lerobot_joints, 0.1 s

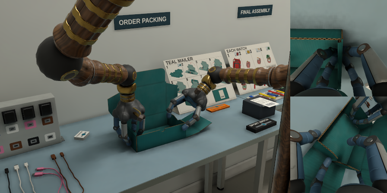R joints 56 23 -70 72 73 -74 2, 637 -112 62, 5 77 -64, 100 -8 -1, 152, tips 0 -75 179, 45 0 179, -1 97 179, -46 1 180. L joints 36 51 -103 79 51 -70 6, 651 108 31, 4 -4 -100, -67 74 -6, 23, tips 0 25 179, 13 0 180, -2 -18 181, -23 2 179. Torso joints 573. Base. Camera -293 558 590, 82 -46 -34, -50 -87 -4
{"right_j1.pos": 55.8, "right_j2.pos": 23.2, "right_j3.pos": -69.8, "right_j4.pos": 72.2, "right_j5.pos": 73.1, "right_j6.pos": -74.5, "right_j7.pos": 2.1, "right_grip.pos": 78, "right_thumb_x.pos": 0.0, "right_thumb_y.pos": -75.3, "right_thumb_z.pos": 178.8, "right_index_x.pos": 44.8, "right_index_y.pos": 0.0, "right_index_z.pos": 179.0, "right_middle_x.pos": -1.2, "right_middle_y.pos": 96.6, "right_middle_z.pos": 179.0, "right_ring_x.pos": -46.3, "right_ring_y.pos": 1.3, "right_ring_z.pos": 180.0, "left_j1.pos": 36.4, "left_j2.pos": 50.9, "left_j3.pos": -103.3, "left_j4.pos": 79.2, "left_j5.pos": 51.5, "left_j6.pos": -69.5, "left_j7.pos": 6.1, "left_grip.pos": 12, "left_thumb_x.pos": 0.0, "left_thumb_y.pos": 24.9, "left_thumb_z.pos": 179.1, "left_index_x.pos": 12.9, "left_index_y.pos": 0.3, "left_index_z.pos": 180.5, "left_middle_x.pos": -1.7, "left_middle_y.pos": -18.0, "left_middle_z.pos": 181.1, "left_ring_x.pos": -23.0, "left_ring_y.pos": 2.2, "left_ring_z.pos": 178.8, "t1.pos": 573.1, "forward.pos": 0.0, "left.pos": 0.0, "turn_left.pos": 0.0}

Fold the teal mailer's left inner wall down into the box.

{"right_j1.pos": 55.5, "right_j2.pos": 23.4, "right_j3.pos": -69.8, "right_j4.pos": 72.1, "right_j5.pos": 73.2, "right_j6.pos": -74.6, "right_j7.pos": 1.8, "right_grip.pos": 70, "right_thumb_x.pos": 0.0, "right_thumb_y.pos": -72.1, "right_thumb_z.pos": 178.7, "right_index_x.pos": 44.6, "right_index_y.pos": 0.0, "right_index_z.pos": 178.4, "right_middle_x.pos": 0.1, "right_middle_y.pos": 88.5, "right_middle_z.pos": 181.0, "right_ring_x.pos": -46.9, "right_ring_y.pos": 1.2, "right_ring_z.pos": 180.1, "left_j1.pos": 36.3, "left_j2.pos": 51.0, "left_j3.pos": -103.5, "left_j4.pos": 79.2, "left_j5.pos": 51.1, "left_j6.pos": -70.0, "left_j7.pos": 6.5, "left_grip.pos": 7, "left_thumb_x.pos": 0.0, "left_thumb_y.pos": 24.6, "left_thumb_z.pos": 178.7, "left_index_x.pos": 9.9, "left_index_y.pos": 0.4, "left_index_z.pos": 178.5, "left_middle_x.pos": -0.1, "left_middle_y.pos": -8.0, "left_middle_z.pos": 179.0, "left_ring_x.pos": -22.8, "left_ring_y.pos": 0.3, "left_ring_z.pos": 178.7, "t1.pos": 573.1, "forward.pos": 0.0, "left.pos": -0.1, "turn_left.pos": 0.0}
